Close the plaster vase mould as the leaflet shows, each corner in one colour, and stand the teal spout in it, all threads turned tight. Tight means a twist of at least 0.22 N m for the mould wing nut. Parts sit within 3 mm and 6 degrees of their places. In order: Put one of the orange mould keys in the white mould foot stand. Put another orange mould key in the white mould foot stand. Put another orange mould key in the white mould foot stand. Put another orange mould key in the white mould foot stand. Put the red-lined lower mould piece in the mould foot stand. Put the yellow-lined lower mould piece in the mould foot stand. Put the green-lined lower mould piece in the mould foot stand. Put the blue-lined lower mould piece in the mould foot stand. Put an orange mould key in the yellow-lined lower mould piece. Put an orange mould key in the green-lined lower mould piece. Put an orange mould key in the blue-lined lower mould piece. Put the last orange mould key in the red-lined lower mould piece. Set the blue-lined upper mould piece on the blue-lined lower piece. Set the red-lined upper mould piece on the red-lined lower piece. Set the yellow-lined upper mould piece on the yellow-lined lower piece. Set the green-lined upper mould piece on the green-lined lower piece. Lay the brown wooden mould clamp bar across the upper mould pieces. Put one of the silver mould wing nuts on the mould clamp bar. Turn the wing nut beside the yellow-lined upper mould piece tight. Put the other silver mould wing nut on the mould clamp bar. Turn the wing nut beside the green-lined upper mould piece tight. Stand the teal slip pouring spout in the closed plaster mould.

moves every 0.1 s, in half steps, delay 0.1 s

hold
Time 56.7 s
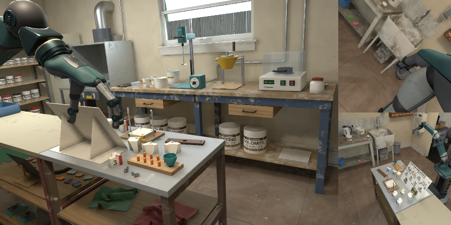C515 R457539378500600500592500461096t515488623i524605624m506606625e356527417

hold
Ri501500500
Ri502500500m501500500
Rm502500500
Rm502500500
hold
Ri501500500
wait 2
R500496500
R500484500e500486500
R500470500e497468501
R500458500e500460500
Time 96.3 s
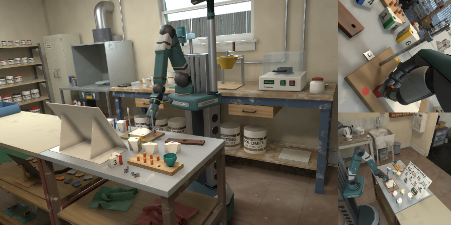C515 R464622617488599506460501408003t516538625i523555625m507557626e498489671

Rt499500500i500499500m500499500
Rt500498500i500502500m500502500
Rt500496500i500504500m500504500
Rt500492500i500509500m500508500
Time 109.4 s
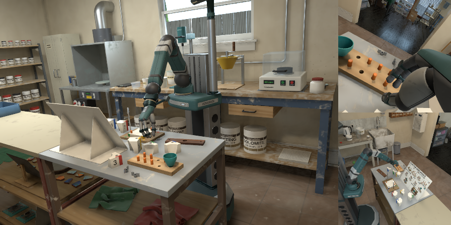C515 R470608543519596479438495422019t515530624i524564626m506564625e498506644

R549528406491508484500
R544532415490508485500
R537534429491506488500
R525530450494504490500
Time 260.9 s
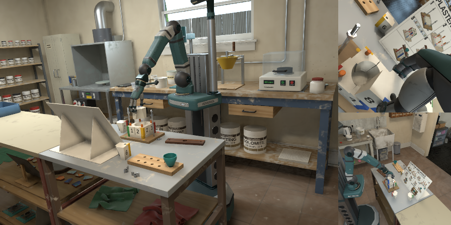C515 R445595624493598517448511415052t515511625i524578625m506578625e507482690

hold
R500498500
R500500500498502499500t503528495i498484497
R500506500496504500500
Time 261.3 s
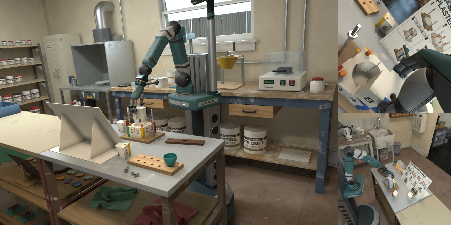C515 R445595624493598517448511415052t515511625i524578625m506578625e507482690

R500512500496504500500
R500514500
R500512500
R499512502500502500500
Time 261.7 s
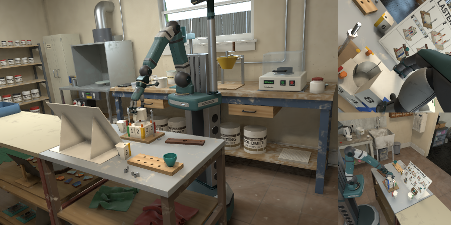C515 R445597624494599515446509416052t515511625i524578625m506578625e506483689

R498514504
R496514503
R496510503
hold
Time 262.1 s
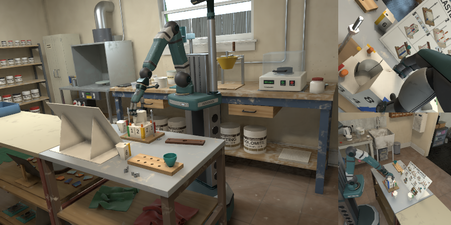C515 R445600624494599515445509417052t515511625i524578625m506578625e505483687

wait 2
Rt501514499i499492499m500494499
Rt501500500i500500501m500499500
Rt500498500i500502500m500502500
Rt500496500i500504500m500504500
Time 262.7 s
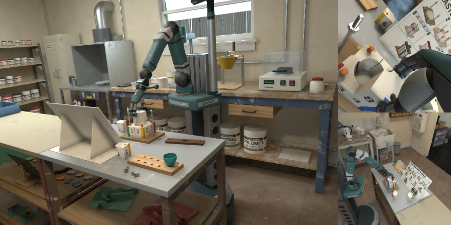C515 R445601625494599515445509417053t515510625i524579625m506578625e504483687

Rt500493500i500510500m500510500
Ri500509500
Rt500499500i500505500
hold
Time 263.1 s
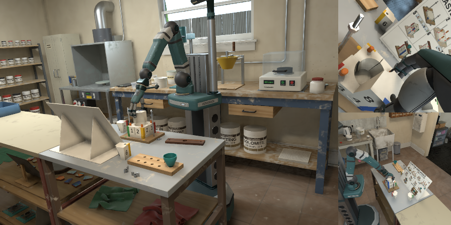C515 R445601625494599515445509417069t515503625i524588626m506587626e504483687

hold
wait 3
R500488500
R500468500
R499460502
